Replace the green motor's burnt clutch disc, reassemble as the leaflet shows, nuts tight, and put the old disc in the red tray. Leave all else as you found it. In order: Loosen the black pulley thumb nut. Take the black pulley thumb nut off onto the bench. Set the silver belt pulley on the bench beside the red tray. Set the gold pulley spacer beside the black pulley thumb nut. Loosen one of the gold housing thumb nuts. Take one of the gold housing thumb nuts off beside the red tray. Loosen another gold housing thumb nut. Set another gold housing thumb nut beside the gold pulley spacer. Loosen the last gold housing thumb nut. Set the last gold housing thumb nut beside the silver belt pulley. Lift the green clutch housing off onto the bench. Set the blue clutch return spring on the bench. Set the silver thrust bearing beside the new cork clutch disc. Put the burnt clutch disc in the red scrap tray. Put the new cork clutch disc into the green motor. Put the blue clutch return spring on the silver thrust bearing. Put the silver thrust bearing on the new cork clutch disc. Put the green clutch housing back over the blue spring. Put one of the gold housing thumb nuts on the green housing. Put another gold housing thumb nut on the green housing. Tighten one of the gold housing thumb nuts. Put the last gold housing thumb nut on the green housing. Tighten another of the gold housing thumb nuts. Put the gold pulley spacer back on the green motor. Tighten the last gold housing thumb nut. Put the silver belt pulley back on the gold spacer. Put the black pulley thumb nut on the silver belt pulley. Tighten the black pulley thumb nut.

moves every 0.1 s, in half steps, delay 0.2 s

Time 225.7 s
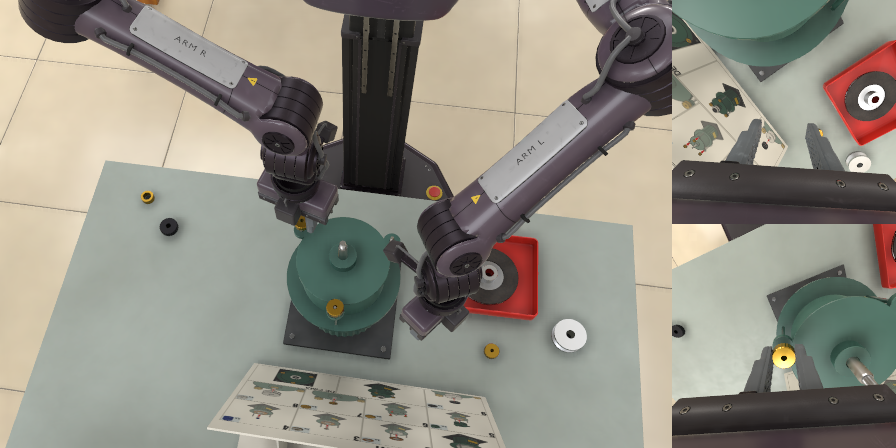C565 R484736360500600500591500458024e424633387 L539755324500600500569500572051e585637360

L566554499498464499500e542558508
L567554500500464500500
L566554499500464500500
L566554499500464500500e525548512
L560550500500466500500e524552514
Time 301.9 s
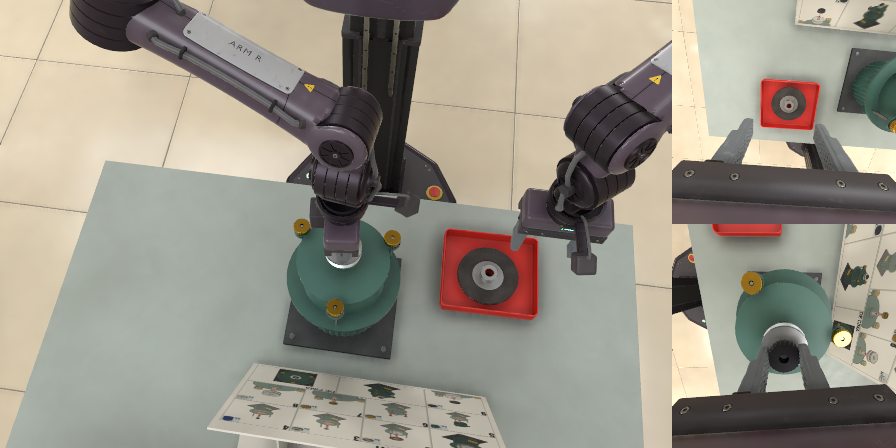C565 R501726347500600500475500403033e440631381 L573717341500600500401500515069e627627387

R499502506500610500500e504506498
R499502506500612500500e504506498
R499502506500610500500e505500499
R499502506500610500500e505500499
R499502506500612500500e505500499
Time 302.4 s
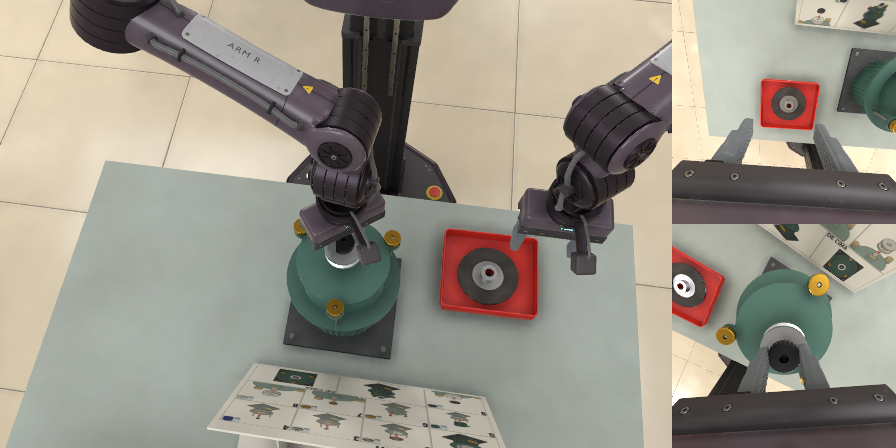C565 R501726347500600500404500473033e440631381 L573718341500600500401500515069e627627387

R499502506500612500500e504508498
R500502507500610500500e505502499
R500502507500610500500e505502499
R500502507500610500500e504506498
R501502505500610500500e504508498
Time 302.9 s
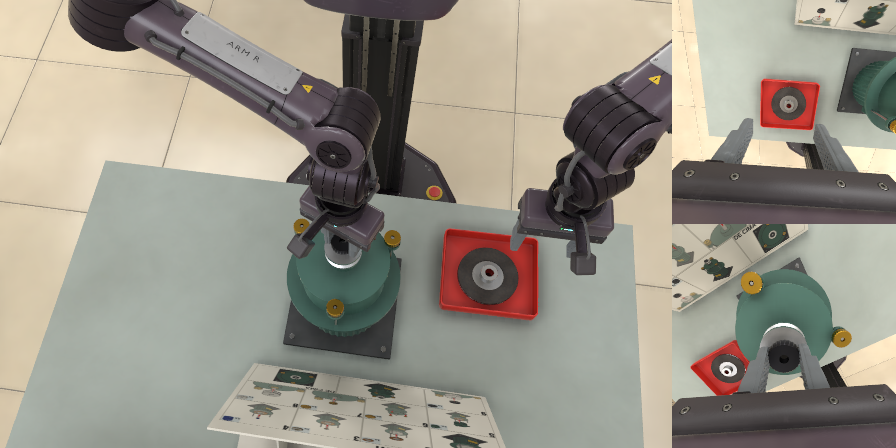C565 R500726347500600500436500577033e440630381 L573718341500600500401500515069e627628387

R501502505500612500500e506506497
R501500505500612500500e508500498
R500500504500610500500e505500499
R500500504500610500500e505502499
R500500504500610500500e504506498
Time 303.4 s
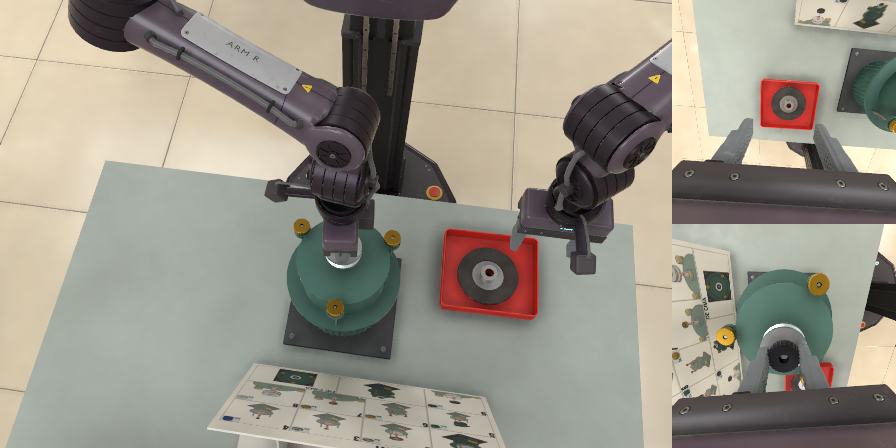C565 R500727347500600500525500597033e440631381 L573718341500600500401500515069e627628387

R500500504500610500500e506506497
R501500503500604500514e508500498
R501500503500570500509
R501500503500524500500
R501500503500464500500
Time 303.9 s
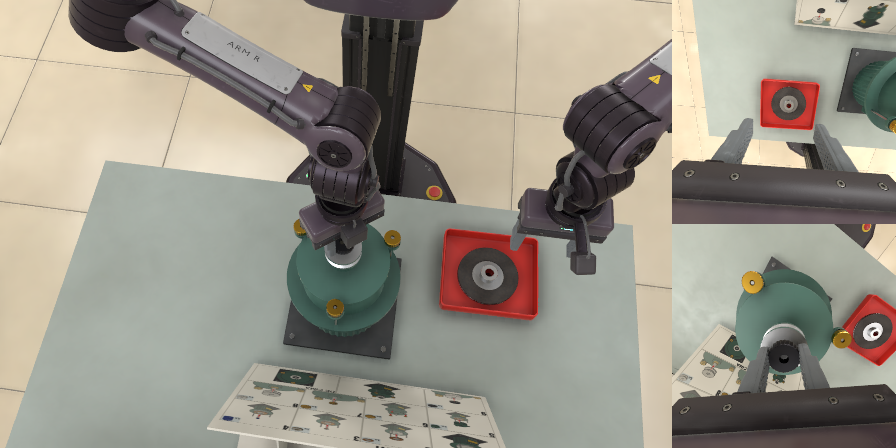C565 R501727347500600500592500539033e440631381 L573717341500600500401500515069e627628387

R501500503500414500500
R498500503500394500500e514470504
R495498504500390500500
R496498502500390500500
R498498503500390500500
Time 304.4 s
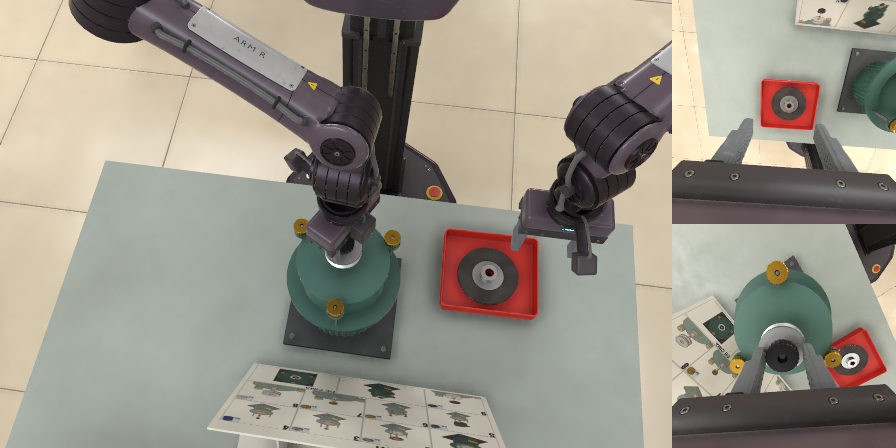C565 R501727347500600500544500590042e442625382 L573718341500600500401500515069e627627387

R498498503500390500500e522468506
R497498501500392500500
R499498502500392500500
R498498503500390500500e525472508
R498498503498390499500
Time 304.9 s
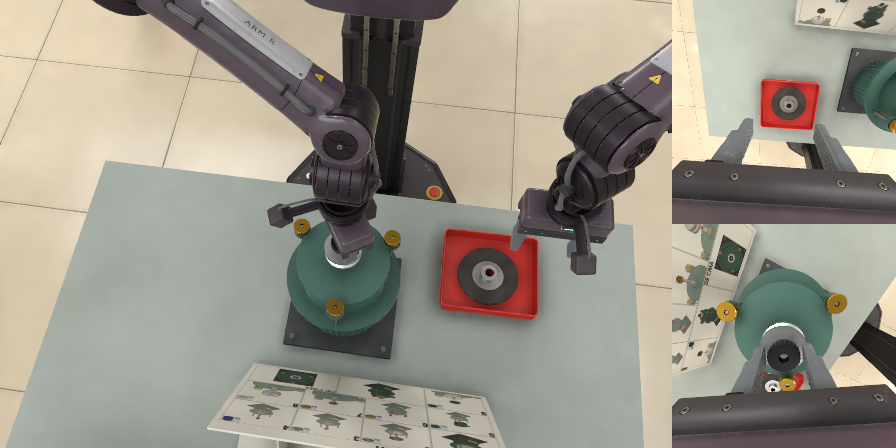C565 R501727347500600500444499583042e447618383 L573717341500600500401500515069e627627387

R498498503498392499500
R498500503500392500500e512492503
R497498501500390500500e504504498
R497498501500390500500e502504497
R496500502500392500500e505502499
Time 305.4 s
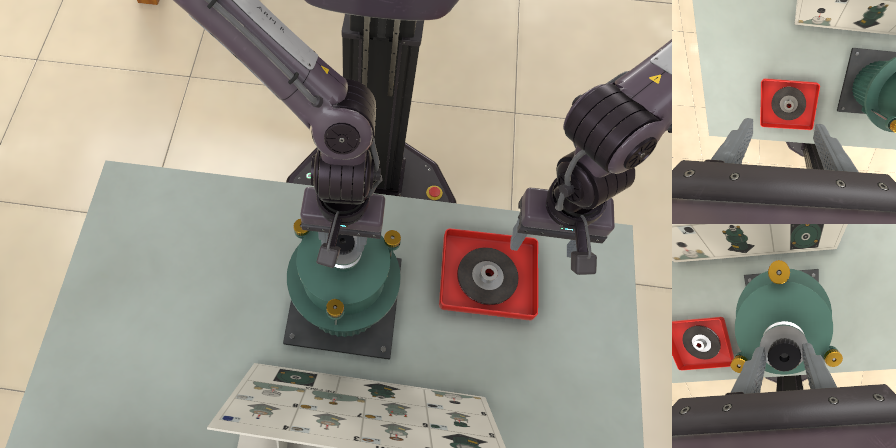C565 R501727347500600500402500482042e451613385 L573717341500600500401500515069e627628387

R498500503500392500500e505502499
R500498504500390500500e499506497
R501498503500390500500e499506497
R498500503500390500500e505500499
R496498502500390500500e505500499
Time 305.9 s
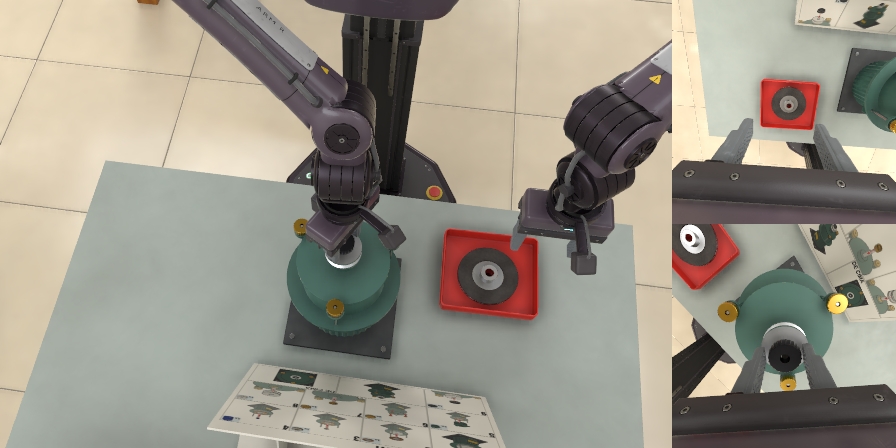C565 R501727347500600500456500410042e451613385 L573718341500600500401500515069e627628387

R499498502500390500500e501504498
R499498502500392500500e504504498
R498498503500392500500e505502499
R498498503500390500500
R498500503500396500479
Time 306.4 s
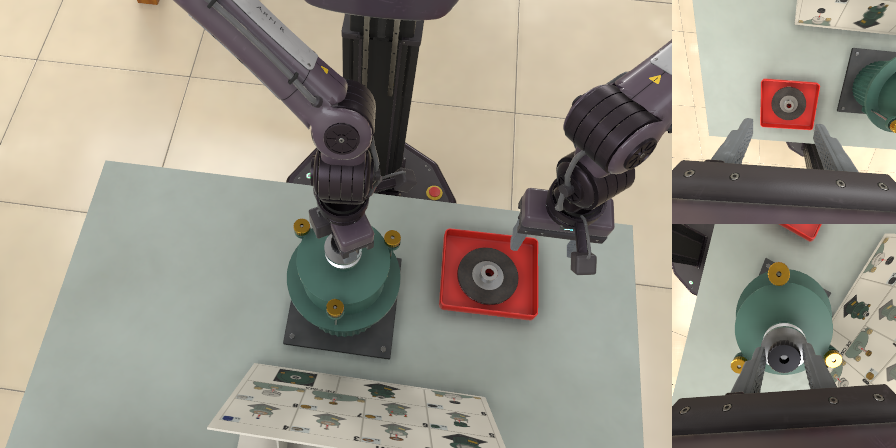C565 R501727347500600500564500423042e451612385 L573718341500600500401500515069e627627387

R498498503500432500500
hold
R499498502500536500500
R497500501500586500500
R497500501500606500500
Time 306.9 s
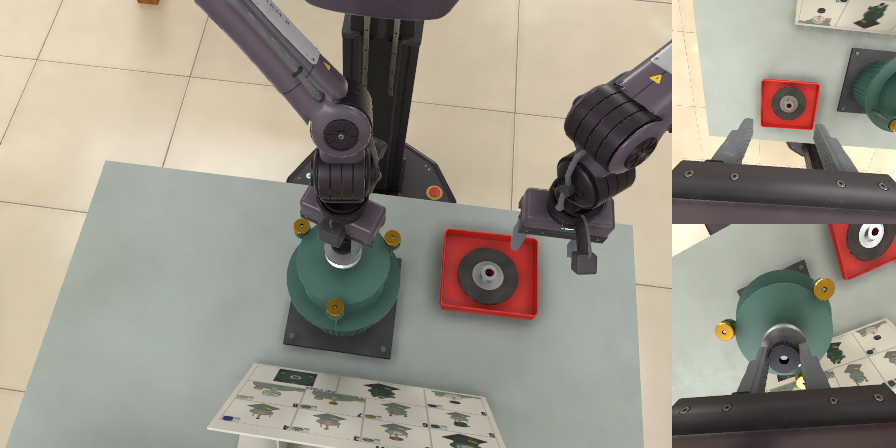C565 R501727347500600500578500438033e454609386 L573717341500600500401500515069e627627387

R496500502500610500500
R496500502500610500500
R496500502500610500500
R496500502500610500500
R495500504500610500500
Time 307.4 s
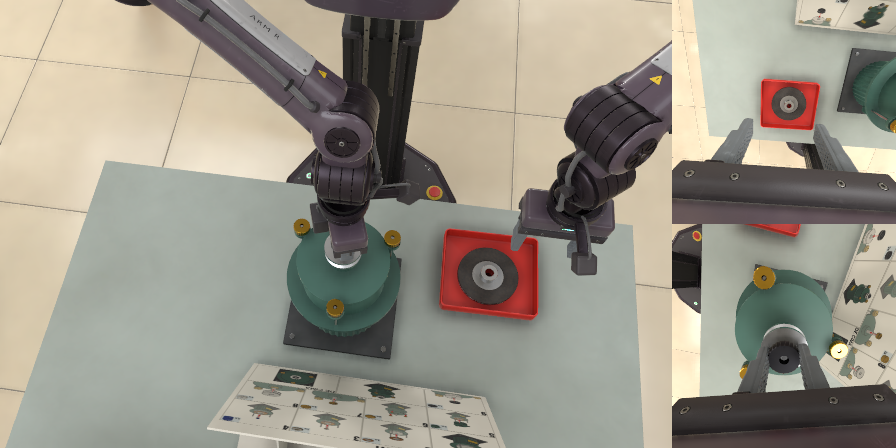C565 R501727347500600500496500400033e447618383 L573718341500600500401500515069e627627387

R497500505500610500500
R497500505500610500500
R497500505498608499500e490528494
R498500508498608499500
R498500508500610500500
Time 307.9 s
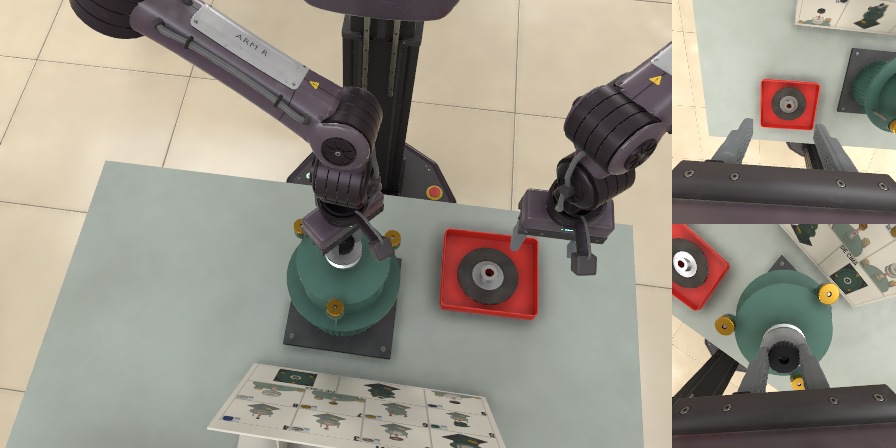C565 R501727347500600500407500463033e442627381 L573717341500600500401500515069e627627387

R498500508500610500500e498522496
R499500506500608500500e504508498
R500500507500608500500e505500499
R500500507500610500500e505500499
R500500507500610500500e505502499
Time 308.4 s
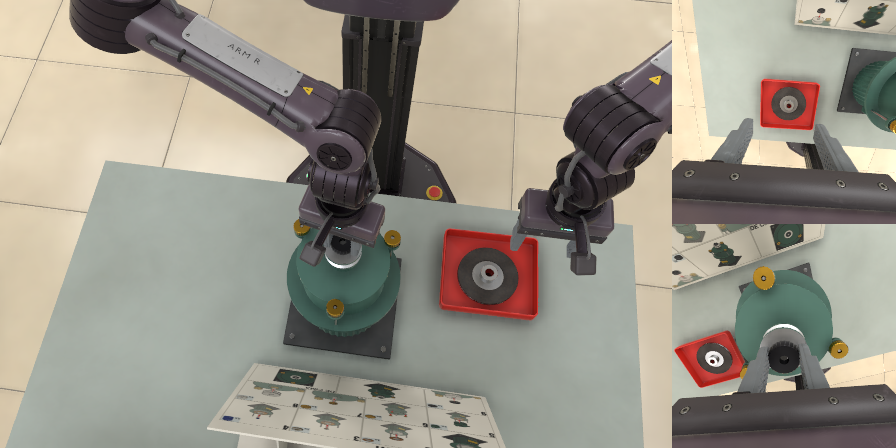C565 R500727347500600500416500554033e440631381 L573717341500600500401500515069e627627387

R500500507500608500500e504506498
R501500505500608500500e505500499
R501500505500608500500e506506497
R501500505500604500515e504508498
R502500504500574500509
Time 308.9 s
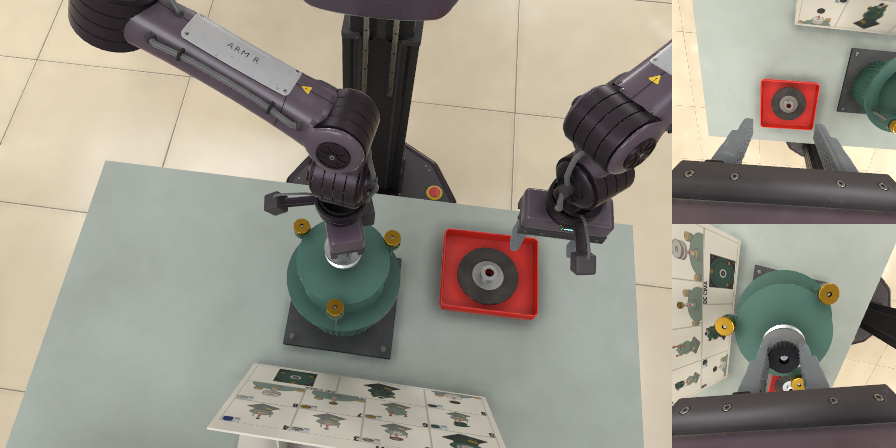C565 R500727347500600500515500599033e440631381 L573717341500600500401500515069e627628387

R502500504500540500500
R502500504500518500500
hold
hold
hold
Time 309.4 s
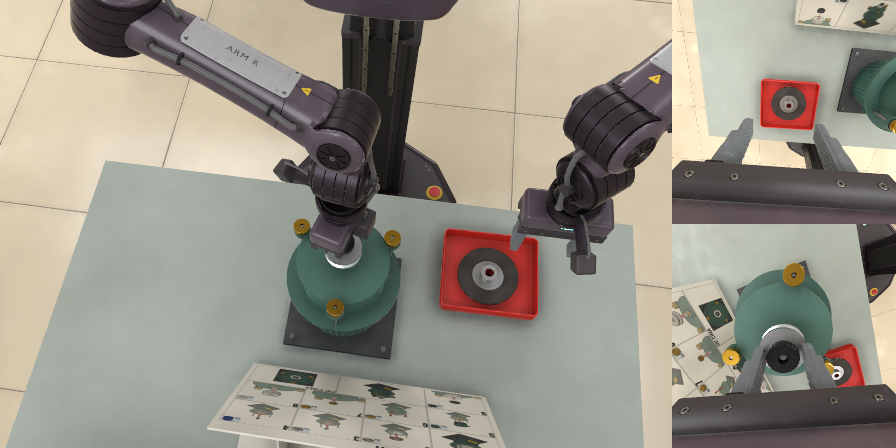C565 R501727347500600500542500591042e440633381 L573718341500600500401500515069e627628387

R496498502
hold
hold
hold
R499498502500454500500e512484500
